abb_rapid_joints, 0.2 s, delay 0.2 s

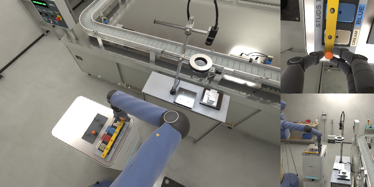R joints 89 36 -115 99 -64 -6 80, 741 -207 10, 1 0 -100, 30 95 1, 18, tips 0 -20 177, 15 22 179, -15 19 178. Torso joints 876. Base. Camera 361 -469 1111, 49 12 -86, 13 -99 -7
MoveAbsJ [88.9,36.2,-115.1,99.5,-64.4,-5.6,80.0], vmax, fine, tool0;
g_MoveTo 18.4;
Set_thumb [0.0,-20.3,176.6];
Set_index [15.2,22.3,178.5];
Set_middle [-15.2,18.8,178.1];
Set_torso [875.6];
Set_base [0.0,0.0,0.0];

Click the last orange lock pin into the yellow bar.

g_MoveTo 36.9;
Set_thumb [0.0,-30.1,176.6];
Set_index [15.2,28.9,178.6];
Set_middle [-15.2,28.7,178.1];
Set_base [0.0,0.1,0.0];
